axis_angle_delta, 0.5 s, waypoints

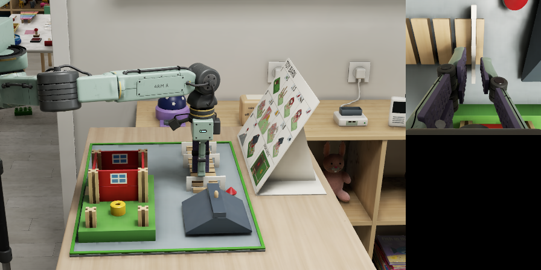R 775 -59 73, 0 0 -100, 21 -98 0, 17. Base. Camera 971 -1671 815, -11 92 -37, 99 13 2

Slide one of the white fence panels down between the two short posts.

position: 0.1 -0.1 -2.9; rotation: 0.70 -0.30 0.65 0.1
base: 0.0 0.0 0.0
